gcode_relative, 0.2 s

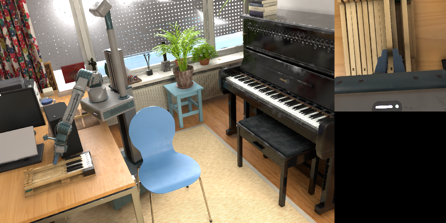R 603 403 86, 45 -16 -88, -34 -94 0, 10. Base. Camera 937 1998 1039, -55 -71 -44, -75 65 -12

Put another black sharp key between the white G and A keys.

G91 G1 X-0.5 Y-0.3 Z-5.5 A0.0 B0.0 C0.0 S0.3
